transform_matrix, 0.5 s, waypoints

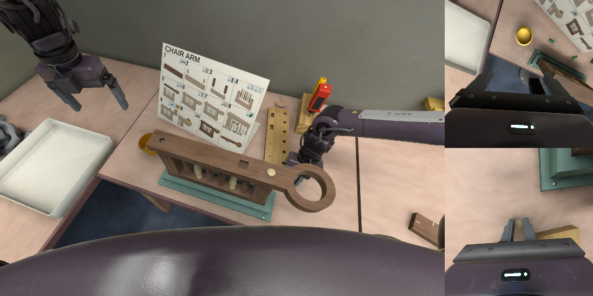R 368 -280 19, -22 10 -97, 39 92 0, 19. L 475 293 334, 0 0 -100, 0 -100 0, 110. Base. Camera 124 -3 685, 51 -2 -86, -4 -100 0
right matrix: -0.891 0.394 -0.224 0.368 0.382 0.919 0.098 -0.280 0.245 0.002 -0.970 0.019; gripper: 0.019
left matrix: 1.000 0.000 -0.002 0.475 0.000 -1.000 0.001 0.293 -0.002 -0.001 -1.000 0.334; gripper: 0.110
base: 0.000 0.000 0.000

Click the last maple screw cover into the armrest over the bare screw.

right matrix: -0.884 0.410 -0.225 0.370 0.397 0.912 0.103 -0.274 0.247 0.001 -0.969 0.046; gripper: 0.000
left matrix: 1.000 0.000 -0.003 0.475 0.000 -1.000 0.001 0.293 -0.003 -0.001 -1.000 0.334
